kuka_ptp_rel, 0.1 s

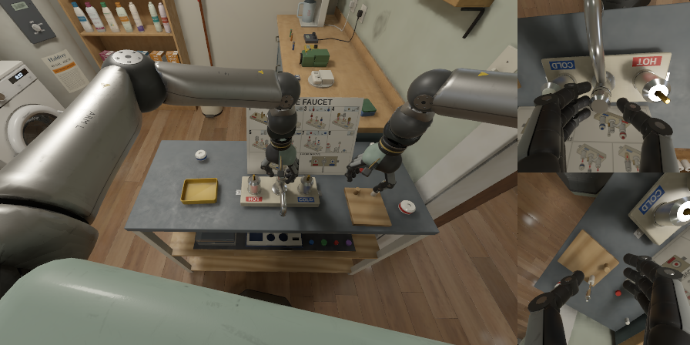R joints 109 39 -120 99 -71 12 92, 543 -246 160, -1 0 -100, 56 83 0, 59, tips 0 -39 145, 23 37 146, 0 38 147, -23 37 147. L joints 93 14 -103 87 -74 4 76, 544 21 125, 1 -6 -100, -5 100 -6, 39, tips 0 29 145, 23 -27 147, 0 -28 147, -23 -27 146. Torso joints 765. Base. Head 11 53. Camera 129 13 683, 59 12 -80, 19 -98 0

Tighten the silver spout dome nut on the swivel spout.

R: PTP_REL {A1 -0.41, A2 -0.05, A3 -0.12, A4 -0.10, A5 0.33, A6 -0.33, A7 -0.01}
R: GRIP(59.2)
L: PTP_REL {A1 -0.56, A2 -0.32, A3 0.24, A4 0.22, A5 -0.37, A6 -1.28, A7 12.65}
L: GRIP(37.5)
SET_torso({t1 3.9})
